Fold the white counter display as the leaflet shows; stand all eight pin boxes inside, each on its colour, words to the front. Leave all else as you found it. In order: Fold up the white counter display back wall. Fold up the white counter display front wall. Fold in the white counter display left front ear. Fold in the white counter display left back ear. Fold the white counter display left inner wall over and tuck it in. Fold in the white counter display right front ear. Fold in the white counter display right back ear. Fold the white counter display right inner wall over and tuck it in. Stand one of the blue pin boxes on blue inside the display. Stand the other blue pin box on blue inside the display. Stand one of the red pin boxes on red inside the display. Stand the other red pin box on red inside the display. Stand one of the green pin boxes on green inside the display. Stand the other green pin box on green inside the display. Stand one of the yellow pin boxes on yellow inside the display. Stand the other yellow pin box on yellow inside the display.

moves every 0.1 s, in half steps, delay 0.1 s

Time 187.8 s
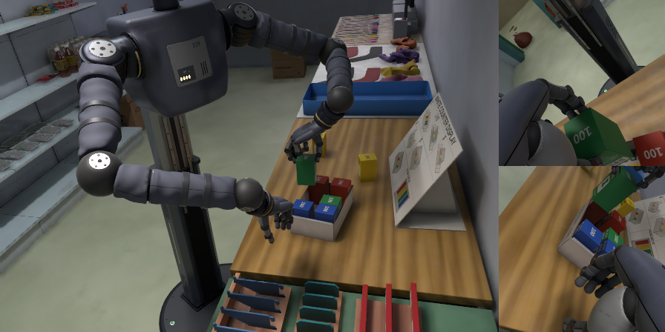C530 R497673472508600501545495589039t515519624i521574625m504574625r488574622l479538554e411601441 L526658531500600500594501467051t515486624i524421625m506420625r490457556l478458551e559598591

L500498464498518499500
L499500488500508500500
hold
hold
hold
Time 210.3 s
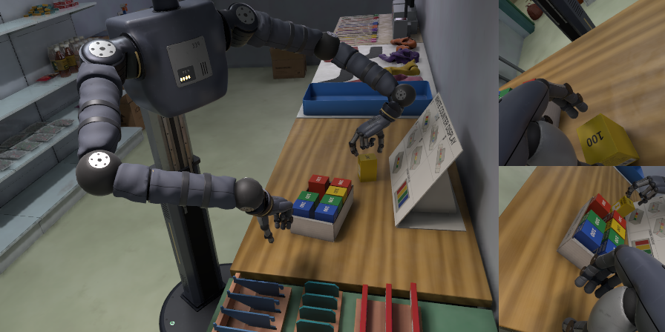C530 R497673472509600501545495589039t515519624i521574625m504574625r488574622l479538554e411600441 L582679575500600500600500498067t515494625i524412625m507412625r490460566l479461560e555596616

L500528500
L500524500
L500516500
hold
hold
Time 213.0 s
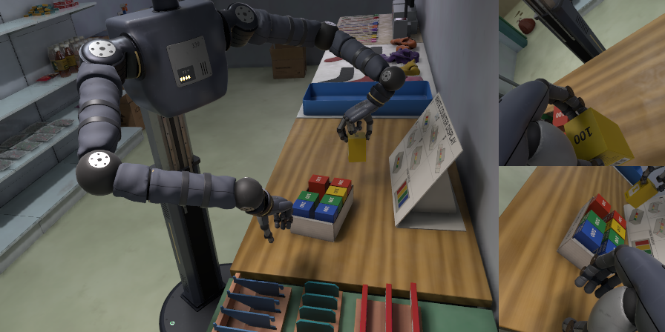C530 R496673472509600501545495589039t515519624i521574625m504574625r488574622l479538554e411600441 L564658561500600500599500483051t515488624i524422625m506422625r490459557l479460552e556590619

L410500425499522502500r500499499l500499499
L409500427500522500500
L409500427500524500500
L417500433499522502500
L432498443499516502500
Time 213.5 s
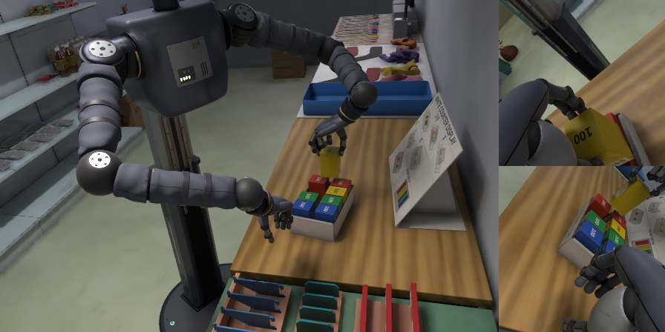C530 R497673472509600501545495589039t515519624i521574625m504574625r488574622l479538554e411600441 L539658541500600500592500461051t515488624i524422625m506422625r490458556l478459551e557600602

L457500465499510502500
L480500483500506500500
L492498494
hold
hold
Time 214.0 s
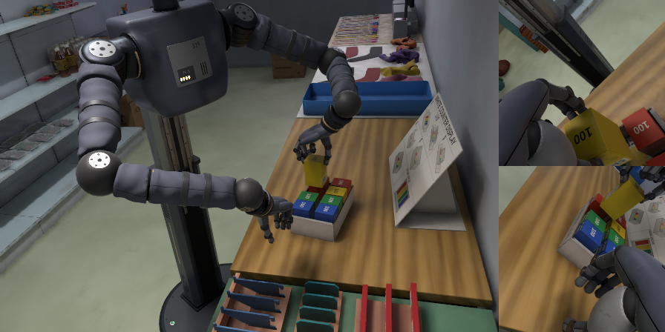C530 R497673472509600501545495589039t515519624i521574625m504574625r488574622l479538554e411600441 L531658534500600500589500455051t515488624i524422625m506422625r490458556l478459551e556603596

L500500500
L500502500
L499508502500498500500
L498516504500496500500
L499524502
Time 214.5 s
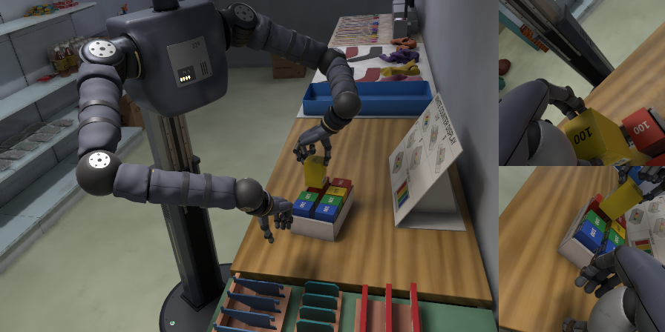C530 R497673472509600501545495589039t515519624i521574625m504574625r488574622l479538554e411600441 L531660534500600500590500456051t515488624i524422625m506422625r490458556l478459551e556604596

L500532500
L498544499
L497550501
L496552503
L494554504
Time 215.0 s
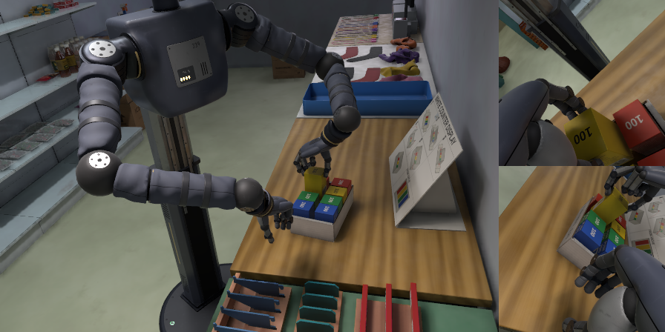C530 R497673472509600501545495589039t515519624i521574625m504574625r488574622l479538554e411600441 L531672534500600500590501456051t515488624i524422625m506422625r490458556l478459551e553608595

L492552503
L494548504t502487499r500499500
L496536503
L497526501
L497514501
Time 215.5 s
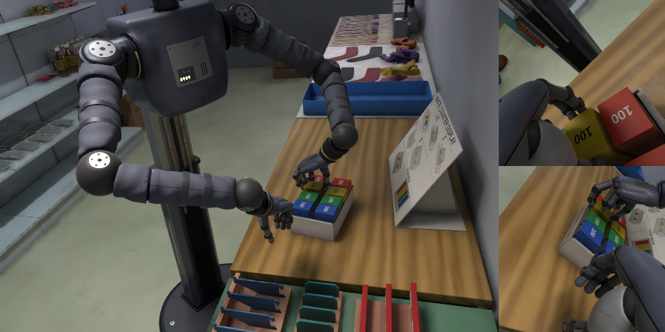C530 R497673472509600501545495589039t515519624i521574625m504574625r488574622l479538554e411600441 L529684535500600500590500456051t516488624i524422625m506422625r490457556l478459551e551612594

hold
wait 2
L502502501t500494500i500503500m500503500
L500504500t499500500i500501500m500501500
Lt500501500i500498500m500498500
Lt500502500i500497500m500497500
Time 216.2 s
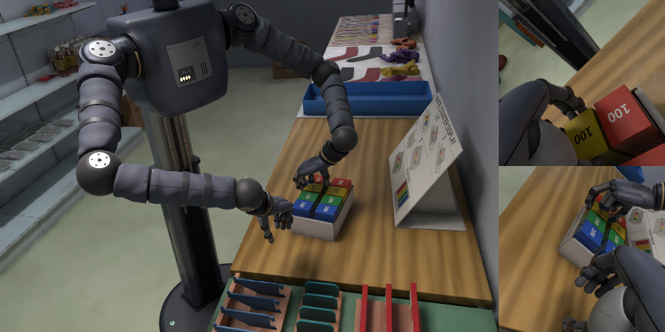C530 R497673472509600501545495589039t515519624i521574625m504574625r488574622l479538554e411600441 L529685535500600500590500456053t516490625i524422625m506421625r490457556l478459551e550612594

L501500498t500503500i500496500m500496500
L501496498t500504500i500496500m500496500
L500482500
L502462501t500504500i500499500m500499500
L500426500
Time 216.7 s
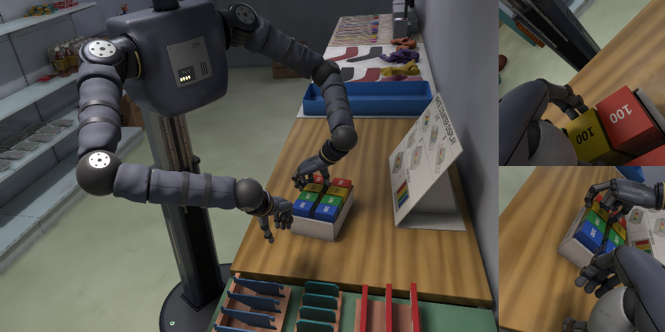C530 R497673472509600501545495589039t515519624i521574625m504574625r488574622l479538554e411600441 L529682535500600500590500456062t516493625i524416625m506416625r490457556l478459551e551611595

L495400502t500501500i500499500m500499500
L478412507t500498500r500500503l501502502
L460442513t499497500r500502506l501502505
L447472516r500501504l500502505
L442492518r500503504
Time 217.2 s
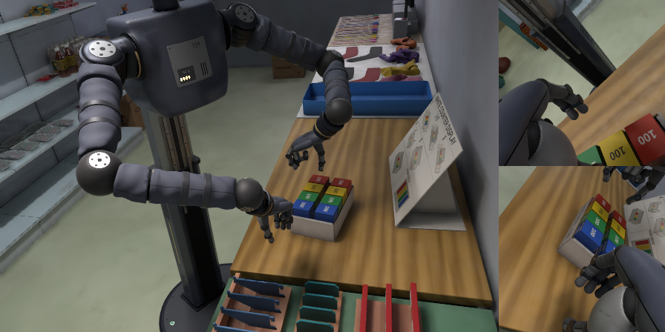C530 R497673472509600501545495589039t515519624i521574625m504574625r488574622l479538554e411600441 L525663536500600500590500456062t516493625i524416625m506415625r490458559l479460553e555605598

L454500515r500502504l500500502
L475500510l501500502
L489500504
Lr500499501l500500502
hold
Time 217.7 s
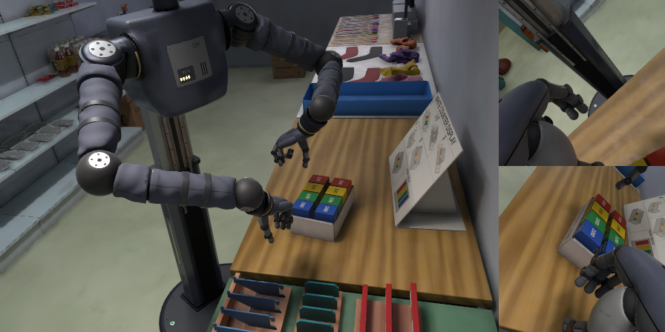C530 R497673472509600501545495589039t515519624i521574625m504574625r488574622l479538554e411600441 L515661539500600500590500456061t515492625i524416625m506415625r490460565l479461558e554606600

Lr500500501
hold
hold
hold
hold
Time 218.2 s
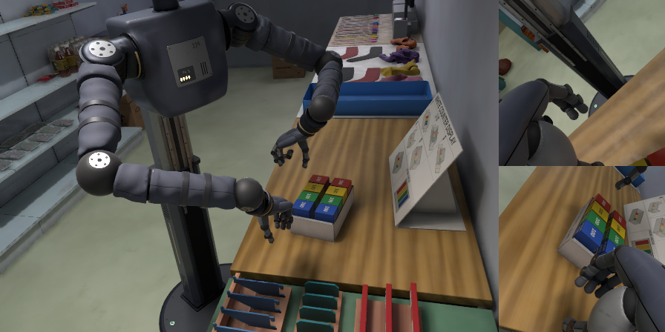C530 R497673472509600501545495589039t515519624i521574625m504574625r488574622l479538554e411600441 L515661539500600500590500456061t515492625i524416625m506415625r490460566l478461559e554607600

hold
hold
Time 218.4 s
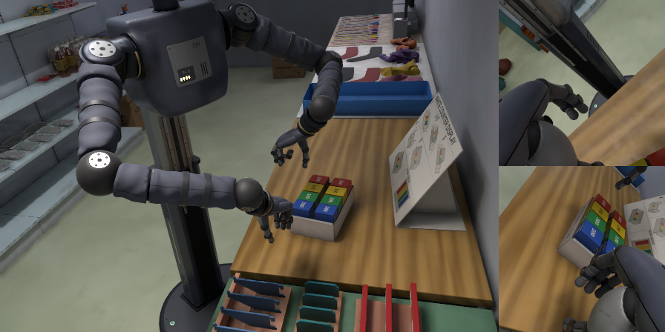C530 R497673472509600501545495589039t515519624i521574625m504574625r488574622l479538554e411600441 L515661539500600500590500456061t515492625i524416625m506415625r490460566l478461559e554607600

L500500500
done
